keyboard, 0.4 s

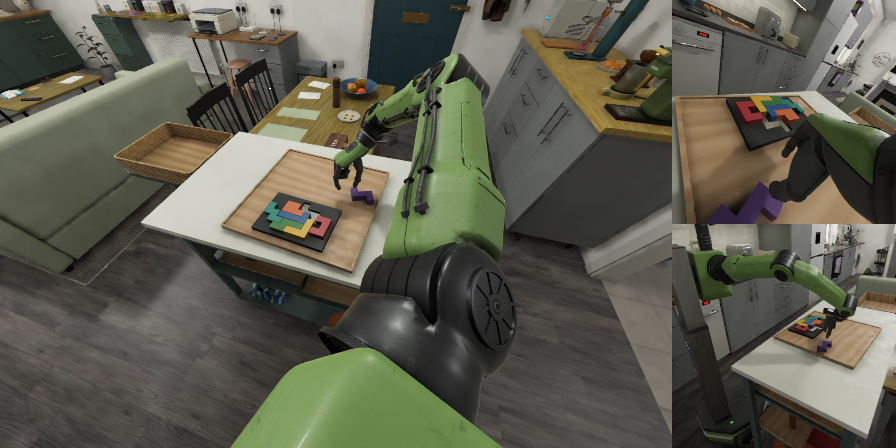R 35 495 553, -1 98 -18, -96 -5 -27, 25, tips 15 19 124, 15 73 125, 6 43 74, -10 40 66. Base. Head -53 52. Camera 571, 0 78 62, 100 0 0

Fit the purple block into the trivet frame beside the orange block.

> d26 f8 w18 e9 l1 x1 index 0 1 0
